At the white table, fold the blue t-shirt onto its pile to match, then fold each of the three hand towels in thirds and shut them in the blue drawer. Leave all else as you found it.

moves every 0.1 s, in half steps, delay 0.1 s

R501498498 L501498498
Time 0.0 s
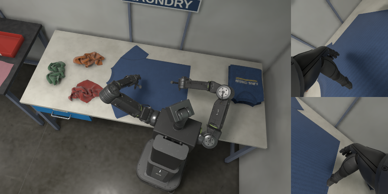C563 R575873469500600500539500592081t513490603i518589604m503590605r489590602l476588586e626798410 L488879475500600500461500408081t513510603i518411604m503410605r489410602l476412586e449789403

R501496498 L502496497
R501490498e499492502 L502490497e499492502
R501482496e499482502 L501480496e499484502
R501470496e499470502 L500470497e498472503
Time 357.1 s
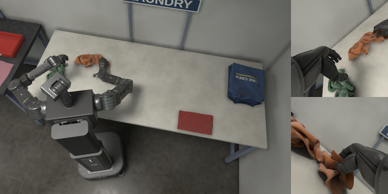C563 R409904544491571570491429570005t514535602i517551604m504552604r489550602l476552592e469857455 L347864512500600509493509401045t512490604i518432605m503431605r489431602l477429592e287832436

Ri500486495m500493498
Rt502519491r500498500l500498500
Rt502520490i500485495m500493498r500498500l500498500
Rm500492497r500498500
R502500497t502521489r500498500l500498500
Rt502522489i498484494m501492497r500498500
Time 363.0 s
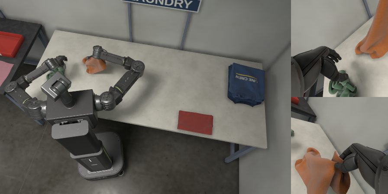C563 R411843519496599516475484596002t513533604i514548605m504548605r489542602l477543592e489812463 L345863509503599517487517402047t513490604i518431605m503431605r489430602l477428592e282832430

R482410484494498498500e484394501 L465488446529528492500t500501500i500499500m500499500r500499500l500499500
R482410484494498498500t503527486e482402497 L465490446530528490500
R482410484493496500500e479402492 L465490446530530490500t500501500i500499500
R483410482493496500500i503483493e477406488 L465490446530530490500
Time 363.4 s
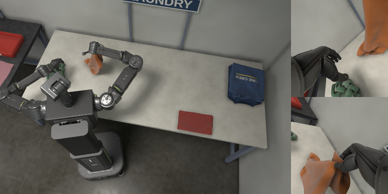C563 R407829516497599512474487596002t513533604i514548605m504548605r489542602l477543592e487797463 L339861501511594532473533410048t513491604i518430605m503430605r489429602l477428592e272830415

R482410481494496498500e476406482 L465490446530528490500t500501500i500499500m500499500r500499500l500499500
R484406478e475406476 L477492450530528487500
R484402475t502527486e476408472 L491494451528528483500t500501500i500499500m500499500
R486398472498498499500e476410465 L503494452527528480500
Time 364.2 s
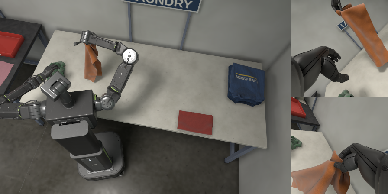C563 R402800509498600508471492595002t515533604i518548606m504548605r489542602l477543592e480767454 L336858487539576552457565437052t513493604i518428605m503428605r489428602l476425592e265826390

R486398469500496500500e470432453 L507500453527528478500t500501500i500499500m500499500r500499500l500499500
R486396469e467436453 L506498455528528476500t500501500
R486402472e468448459 L507496458527526478500
R491428478e476466472 L506498469519518484500
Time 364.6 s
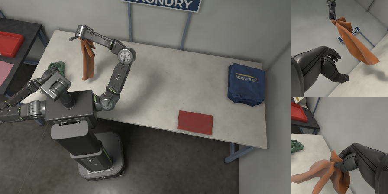C563 R399781504498600508469492595002t515533604i518549606m504548605r489541602l477543592e474753445 L338858479558560555458580458054t513494604i518427605m503427605r489427602l476425592e267834383

Re486484485 L506498482
hold
L504498498501502498500
hold
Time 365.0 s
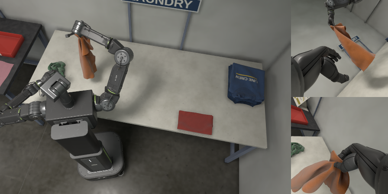C563 R398775502498600508469492595002t515533604i518549606m504548605r489541602l477543592e472751443 L338857476564553555459585465054t513494604i518427605m503427605r489427602l477425592e268835382

hold
hold
hold
hold
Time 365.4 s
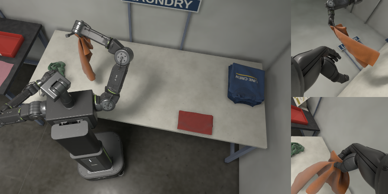C563 R398775503498600508469492595002t515533604i518549606m504548605r489541602l477543592e472751443 L338857476565553555460585466054t513494604i518427605m503427605r489427602l477425592e268835382

R504498498
L504500498
hold
hold
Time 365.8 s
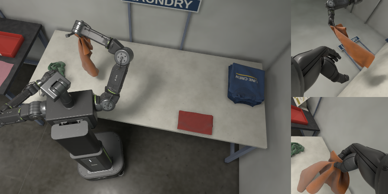C563 R398775503498600508469492595002t515533604i518549606m504548605r489541602l477543592e472751443 L339857476565553555460585466054t513494604i518427605m503427605r489427602l477425592e268835382

hold
L501498498
hold
hold
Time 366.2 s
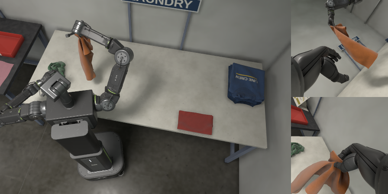C563 R398775503498600508469492595002t515533604i518549606m504548605r489541602l477543592e472751443 L339857476565553555460585466054t513494604i518427605m503427605r489427602l477425592e268835382

hold
hold
hold
hold
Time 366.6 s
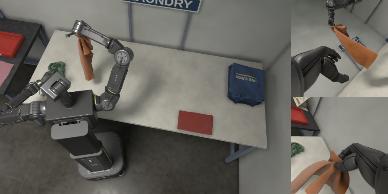C563 R398775503498600508469492595002t515533604i518549606m504548605r489541602l477543592e472751443 L339857476565553555460585466054t513494604i518427605m503427605r489427602l477425592e268835382

hold
hold
hold
hold
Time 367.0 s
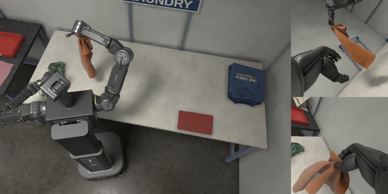C563 R398775503498600508469492595002t515533604i518549606m504548605r489541602l477543592e472751443 L339857476565553555460585466054t513494604i518427605m503427605r489427602l477425592e268835382

hold
hold
hold
hold
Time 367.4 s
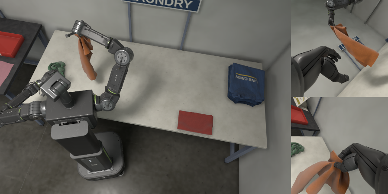C563 R398775503498600508469492595002t515533604i518549606m504548605r489541602l477543592e472751443 L339857476565553555460585466054t513494604i518427605m503427605r489427602l477425592e268835382

hold
hold
hold
hold
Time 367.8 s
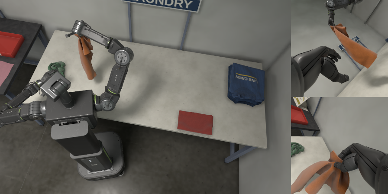C563 R398775503498600508469492595002t515533604i518549606m504548605r489541602l477543592e472751443 L339857476565553555460585466054t513494604i518427605m503427605r489427602l477425592e268835382

hold
hold
hold
hold
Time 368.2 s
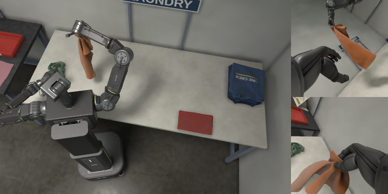C563 R398775503498600508469492595002t515533604i518549606m504548605r489541602l477543592e472751443 L339857476565553555460585466054t513494604i518427605m503427605r489427602l477425592e268835382

hold
hold
hold
hold
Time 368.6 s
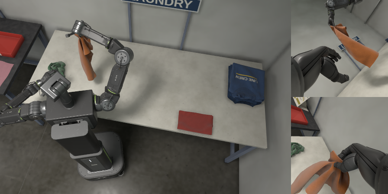C563 R398775503498600508469492595002t515533604i518549606m504548605r489541602l477543592e472751443 L339857476565553555460585466054t513494604i518427605m503427605r489427602l477425592e268835382

hold
hold
hold
hold
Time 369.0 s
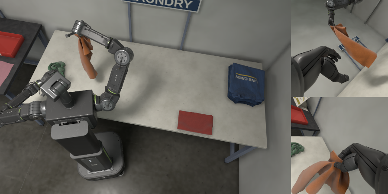C563 R398775503498600508469492595002t515533604i518549606m504548605r489541602l477543592e472751443 L339857476565553555460585466054t513494604i518427605m503427605r489427602l477425592e268835382

hold
hold
hold
hold
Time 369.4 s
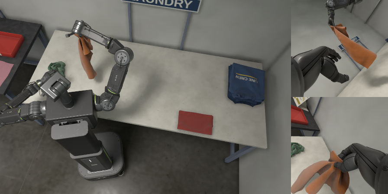C563 R398775503498600508469492595002t515533604i518549606m504548605r489541602l477543592e472751443 L339857476565553555460585466054t513494604i518427605m503427605r489427602l477425592e268835382

hold
hold
hold
hold
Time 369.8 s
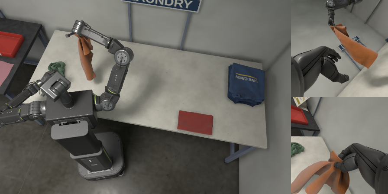C563 R398775503498600508469492595002t515533604i518549606m504548605r489541602l477543592e472751443 L339857476565553555460585466054t513494604i518427605m503427605r489427602l477425592e268835382

hold
hold
hold
hold
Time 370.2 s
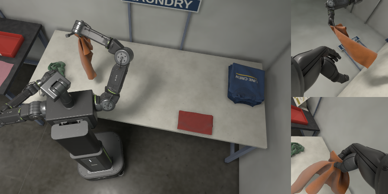C563 R398775503498600508469492595002t515533604i518549606m504548605r489541602l477543592e472751443 L339857476565553555460585466054t513494604i518427605m503427605r489427602l477425592e268835382

hold
hold
hold
hold
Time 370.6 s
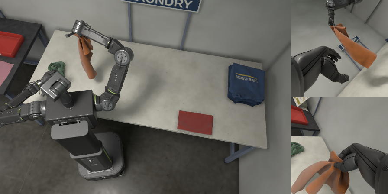C563 R398775503498600508469492595002t515533604i518549606m504548605r489541602l477543592e472751443 L339857476565553555460585466054t513494604i518427605m503427605r489427602l477425592e268835382

hold
R504500498502490501500 L508504503490500493500
R504500498500480500500 L513508510481500486500
R504500498499472502500 L518512516473500480500
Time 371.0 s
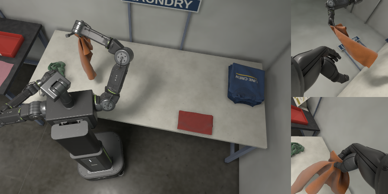C563 R398775503498600508468491594002t515533604i518549606m504548605r489541602l477543592e472751443 L339858476565553554460585465054t513494604i518427605m503427605r489427602l477425592e268836382

R504500498499470502500 L520514517470498477500
R504498498500470500500 L520514517470498477500
R504498498502470501500 L520514517470498477500
R502498497500470500500 L518514516470500477500
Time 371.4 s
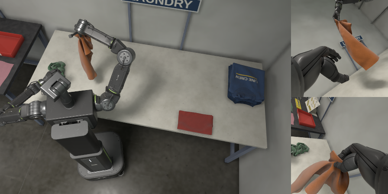C563 R398775503496600508454492588002t516533604i518549606m504548605r489541602l477543592e475755445 L342860479571553546471583452054t513494604i518427605m503427605r489427602l477425592e269839385

R502498497500470500500 L518516516468498476500
R502498497500470500500e510516513 L520516517468498476500
R502498497500470500500 L520516517470498477500
R502500497499468502500 L520514517470500477500
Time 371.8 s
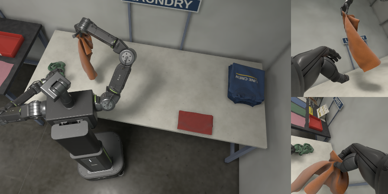C563 R398775503495600507440492579002t516533604i518549606m504547605r489541602l477543592e477758447 L345862481578550538482576438054t513494604i518427605m503427605r489427602l477425592e271842389

R502498497499468502500 L518514516470500477500
R503498500499470502500m500492497 L518514516468500479500
R503498500500470500500 L520516517468498479500
R501500498500470500500 L520516517468498479500
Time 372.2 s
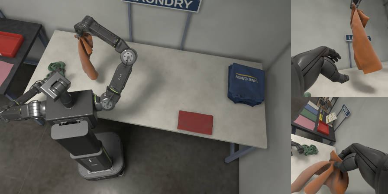C563 R398775502494600506427492568002t517534604i518549606m504547605r489541602l477543592e479761450 L348865484584545530491566426054t513494604i518427605m503427605r489427602l477425592e272844393

R502498497500470500500i499482492m500492496l500499500 L520516517468498476500
R502500497500470500500 L518516516470498477500
R502498497500470500500t500527486e496516515 L518516516468498476500
R502500497500468500500i503482493 L519516514470498477500
